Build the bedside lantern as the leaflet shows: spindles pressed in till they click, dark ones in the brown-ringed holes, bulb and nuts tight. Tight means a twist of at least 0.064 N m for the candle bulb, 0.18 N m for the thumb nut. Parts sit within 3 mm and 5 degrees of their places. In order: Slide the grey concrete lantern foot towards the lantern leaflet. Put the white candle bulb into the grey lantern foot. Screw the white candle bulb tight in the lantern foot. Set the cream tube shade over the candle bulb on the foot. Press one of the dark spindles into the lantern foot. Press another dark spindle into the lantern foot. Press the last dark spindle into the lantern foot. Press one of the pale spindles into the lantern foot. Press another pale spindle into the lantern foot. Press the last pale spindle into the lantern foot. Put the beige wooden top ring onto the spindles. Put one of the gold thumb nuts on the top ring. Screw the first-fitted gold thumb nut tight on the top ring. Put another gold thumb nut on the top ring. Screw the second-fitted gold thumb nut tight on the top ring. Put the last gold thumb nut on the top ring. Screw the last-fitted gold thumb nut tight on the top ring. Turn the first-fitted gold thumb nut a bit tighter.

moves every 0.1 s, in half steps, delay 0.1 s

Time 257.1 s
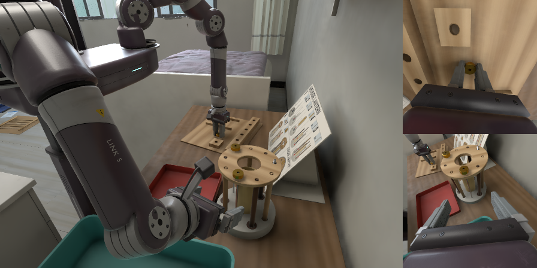C531 R505592335547557567581500442094e444508328 L516644488500600500425500566027e507518484

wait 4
L499498498
Le488502494
L498490492500498500500
L504466471500492500500
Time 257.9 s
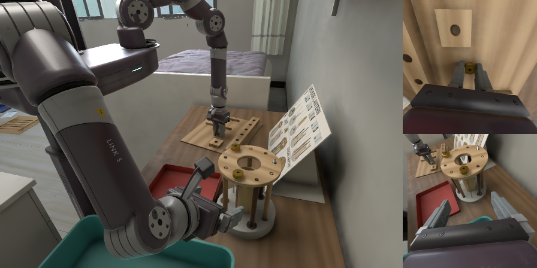C531 R505592335548557567581500442094e444508328 L517644487500600500425500566027e508518484

L511446448500488500500
L519442427500488500500
L521448413497488499500
L524454407497490499500
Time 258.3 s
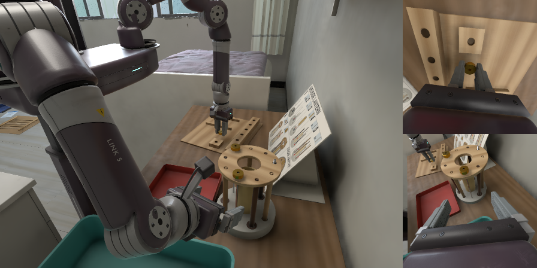C531 R505592335547557567581500442094e444508328 L519636477500600501420500560027e510509475

L523458405498490501500
L524456407498486501500
L524454407498484501500
L525450408497482499500
